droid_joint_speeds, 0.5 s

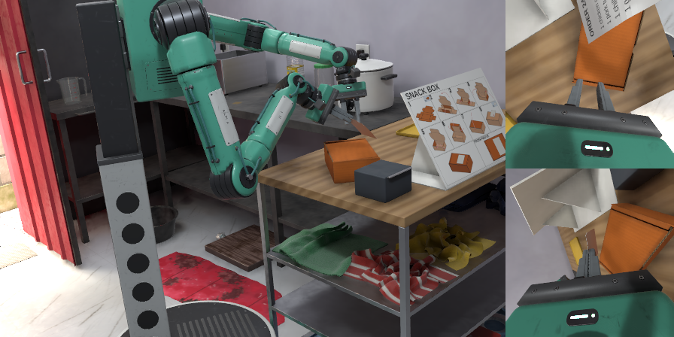R joints 8 12 -36 121 -19 -75 121, 562 -95 186, 83 1 -56, -56 -11 -82, 0. L joints 72 24 -90 79 89 -66 -53, 637 40 137, -5 -32 -95, -97 25 -4, 28. Torso joints 767. Base. Camera -141 -1699 629, 23 92 -32, 96 -27 -10

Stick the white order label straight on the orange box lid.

[0.01, -0.46, -0.12, -0.32, -0.78, -0.38, 0.45, 0.98, 0.00, 0.00, 0.00, 0.00, 0.00, 0.00, 0.00, 0.74, 0.000, 0.000, 0.000, 0.000]
